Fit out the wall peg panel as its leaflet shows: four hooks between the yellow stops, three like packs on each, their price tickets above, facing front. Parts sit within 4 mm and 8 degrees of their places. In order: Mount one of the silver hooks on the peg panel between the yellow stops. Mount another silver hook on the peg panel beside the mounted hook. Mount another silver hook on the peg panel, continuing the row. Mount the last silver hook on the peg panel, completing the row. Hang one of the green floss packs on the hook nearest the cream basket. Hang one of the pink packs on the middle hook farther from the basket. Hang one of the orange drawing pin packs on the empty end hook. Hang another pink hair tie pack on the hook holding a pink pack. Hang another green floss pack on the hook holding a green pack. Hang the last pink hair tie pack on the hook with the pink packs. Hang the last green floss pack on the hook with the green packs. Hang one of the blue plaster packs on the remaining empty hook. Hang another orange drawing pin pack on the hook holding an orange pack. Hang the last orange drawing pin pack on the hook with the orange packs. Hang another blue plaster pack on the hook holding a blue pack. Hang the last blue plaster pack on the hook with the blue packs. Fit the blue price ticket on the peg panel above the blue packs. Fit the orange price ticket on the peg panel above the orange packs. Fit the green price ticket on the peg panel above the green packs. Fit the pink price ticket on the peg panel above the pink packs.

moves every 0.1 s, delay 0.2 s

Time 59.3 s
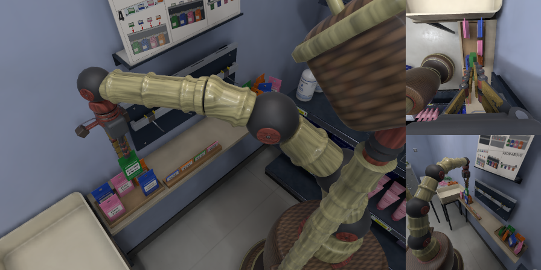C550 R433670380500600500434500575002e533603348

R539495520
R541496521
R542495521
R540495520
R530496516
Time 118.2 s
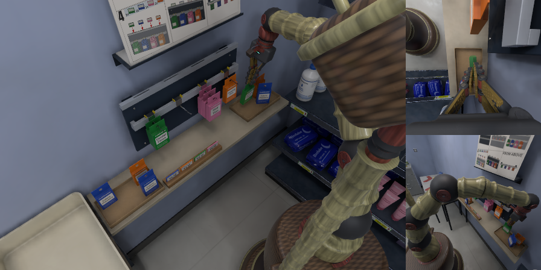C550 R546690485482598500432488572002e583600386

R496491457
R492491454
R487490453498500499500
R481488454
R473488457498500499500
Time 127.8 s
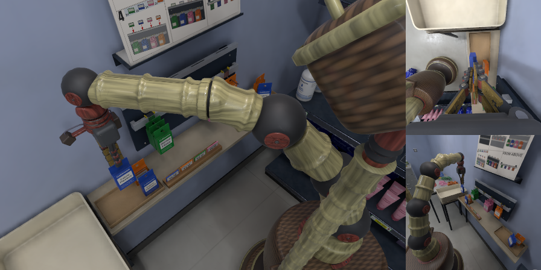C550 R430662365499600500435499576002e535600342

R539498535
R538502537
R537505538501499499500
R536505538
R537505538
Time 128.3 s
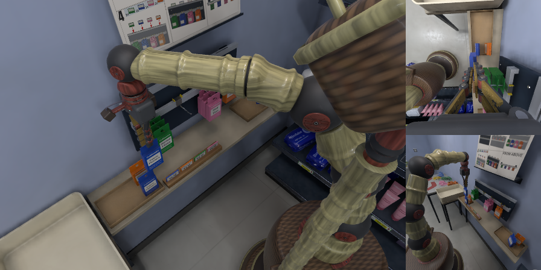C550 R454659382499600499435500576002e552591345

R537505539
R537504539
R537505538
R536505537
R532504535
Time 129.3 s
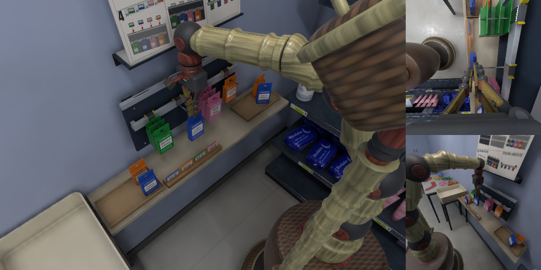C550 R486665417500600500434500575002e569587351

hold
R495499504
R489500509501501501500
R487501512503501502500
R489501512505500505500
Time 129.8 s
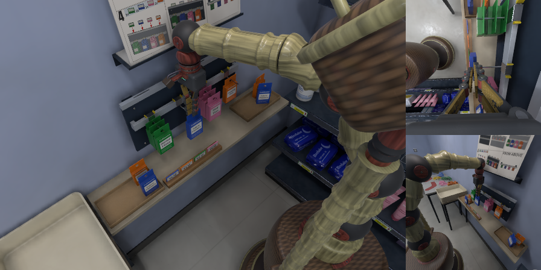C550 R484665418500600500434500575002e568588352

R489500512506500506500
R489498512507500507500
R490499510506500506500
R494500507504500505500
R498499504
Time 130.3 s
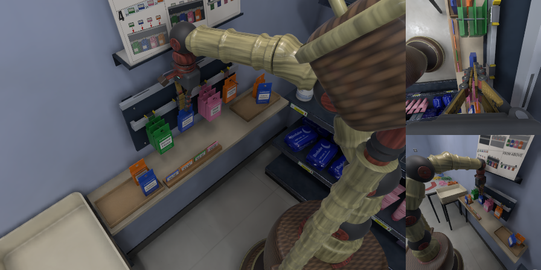C550 R478666426492599510435487575002e566589353

R500498501501500501500
hold
hold
R502498499500500500510
R502499499500500500503
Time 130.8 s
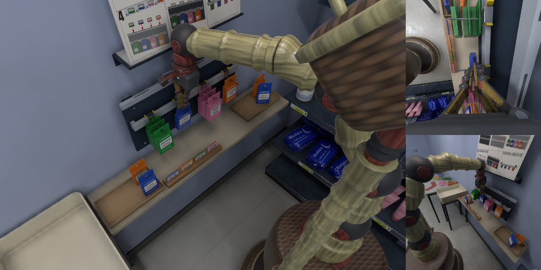C550 R476667427489599513436483575002e567589353

hold
hold
hold
hold
hold
hold
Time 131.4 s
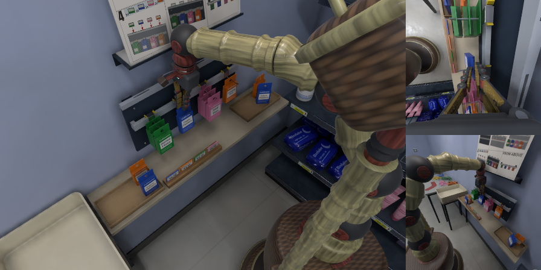C550 R476667427489599513436483575008e567589353

R503489497501500501500
R505480493502500501507
R509482485504500502500
R510492477507501503500
R509496471508501503500
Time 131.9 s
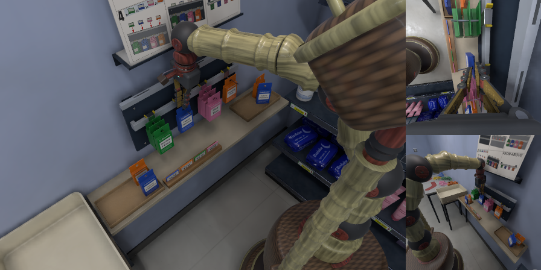C550 R477663426488598515436481574008e569588351

R504497467508500502500
R491498464506500501500
R477499462503501499500
R467499461501501497500
R463500461499500497500
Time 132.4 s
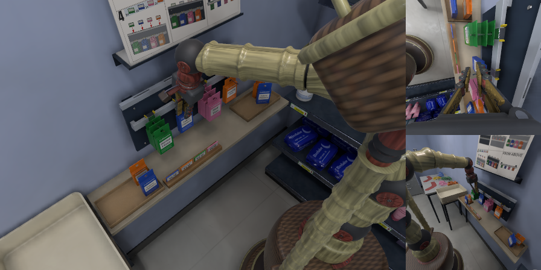C550 R477661410485595528437469571015e579584340

R463499460499500497500
R464499461498500497500
R466503467498500497500
R468509475497500496500
R471515483496500495500
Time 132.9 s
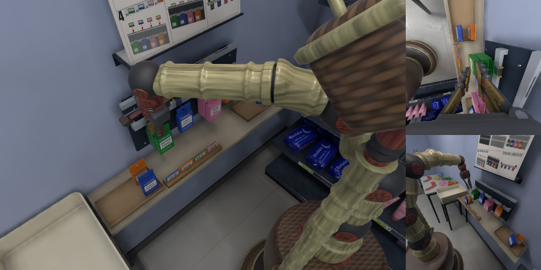C550 R456661391492596528436473572015e562588340

R473520491495500495500
R477525498495500495500
R480528503494500495500
R483529506494500495500
R484530507494500495500
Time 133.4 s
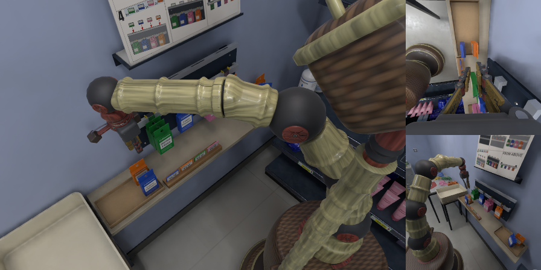C550 R439671384501598521434485574015e541597343

R486531507495500496500
R489532507496500497500
R495527505498500498500
R500521502
R502509500
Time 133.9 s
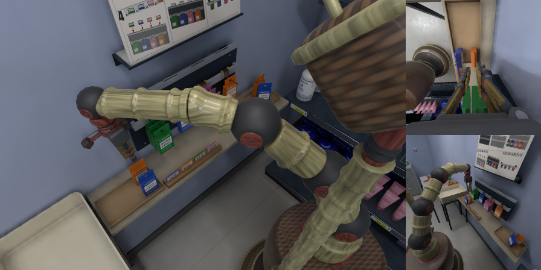C550 R430689388510599510434499575015e525610351

hold
R502498500
hold
R501500499
R501504499
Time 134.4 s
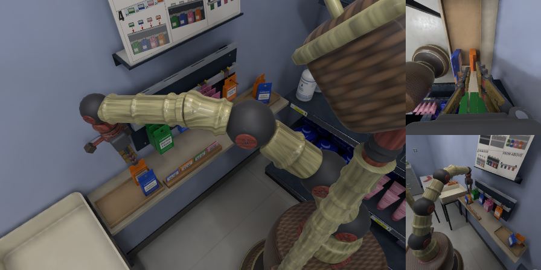C550 R430695389511599510434500575015e523612352

R502509500499500500485
R503511501
R503509501
R502504500
hold
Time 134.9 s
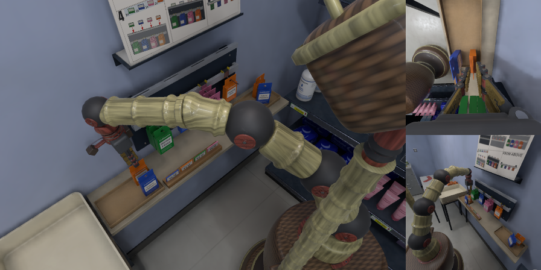C550 R430698389511599509434501575015e523613352

hold
hold
hold
hold
R502488499
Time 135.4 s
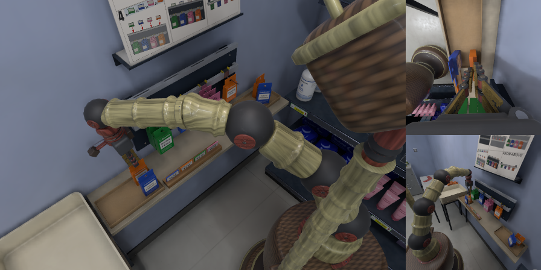C550 R430701389511599509434501575002e523613352

R502476499
R501461499
R501452499
R502446499
R504448498
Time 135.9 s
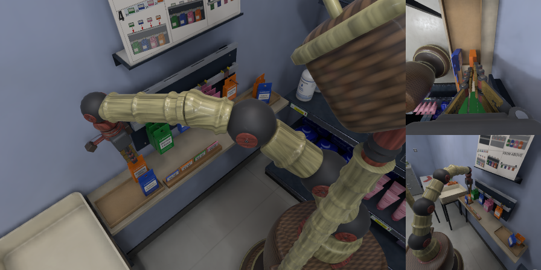C550 R430692389511599509434500575002e524611352

R510458491
R518471483
R523484477
R525493477
R526498481
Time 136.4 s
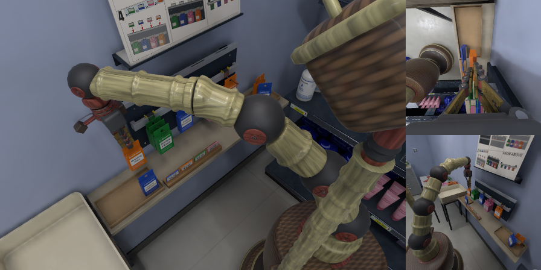C550 R433670387510599509434500575002e528605349

R528499488
R531498503
R535497518
R537496530
R538496536
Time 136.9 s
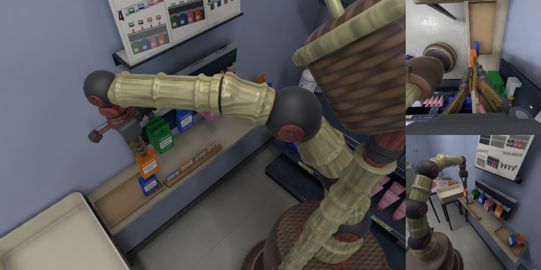C550 R448668378511599509434500575002e543596344

R538497538
R538497538
R539497538
R538496538501500500500
R538496537
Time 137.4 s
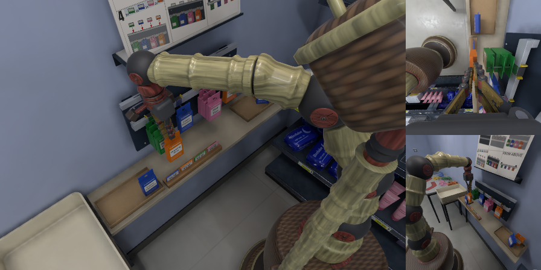C550 R467667393510599508434501575002e558590347

R538497537
R538497538
R538497538
R539497538
R538497538
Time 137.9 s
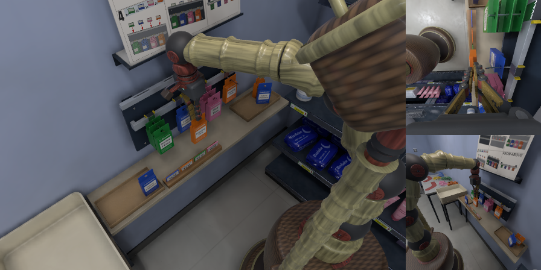C550 R488666413510599508434500575002e570587348

R538496538
R538497538
R538498538
R538498537
R537498537
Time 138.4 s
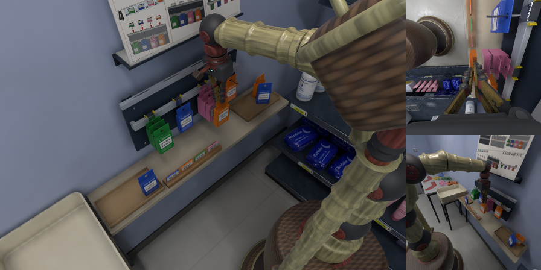C550 R512666435510599508434500575002e577586351

R534498535
R521498529
R507498522
R499498511
hold
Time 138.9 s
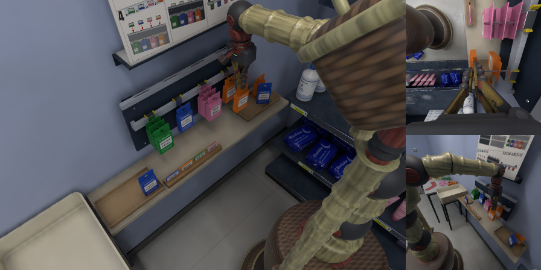C550 R531665452509599508434500575002e579587357

R501497499
hold
R501499501
R496498504500501501500
R491497508501501502500
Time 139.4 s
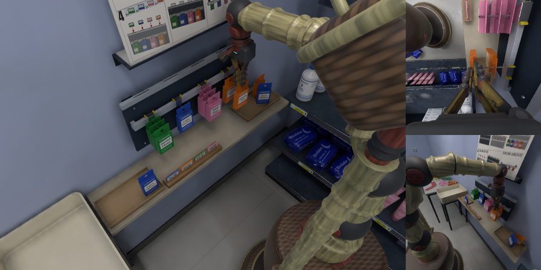C550 R531665455510599509434500575002e578587359

R489499510503501503500
R489501511504500504500
R490500510506500506500
R490499510507500507500
R493498508506500506500
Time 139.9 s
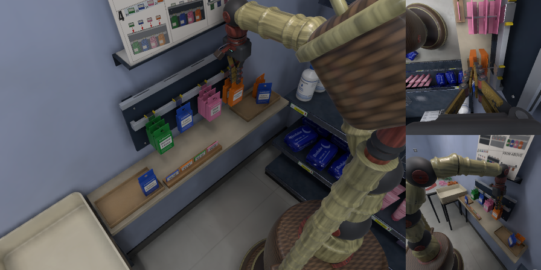C550 R526666460507599512435496576002e576588362

R495499507504500504500
hold
R500499501
R501498499
hold
